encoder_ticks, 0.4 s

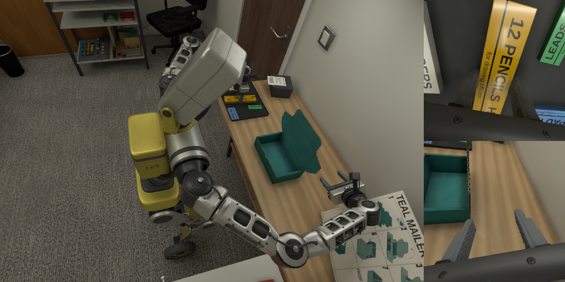R joints 80 50 -77 61 137 -70 -99, 584 -237 152, 21 82 -53, 94 -2 35, 60. L joints 92 67 -103 95 90 -78 20, 441 374 23, -1 -1 -100, -14 -99 1, 44. Torso joints 367. Base. Camera -23 -491 919, 21 55 -81, 96 -27 7
2958,2621,1169,2747,3605,1253,918,60,3092,2812,872,3129,3074,1158,2270,44,367,0,0,2048

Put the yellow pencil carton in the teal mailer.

2958,2621,1169,2747,3605,1252,918,60,3134,2803,907,3176,3091,1088,2188,34,367,0,0,2048
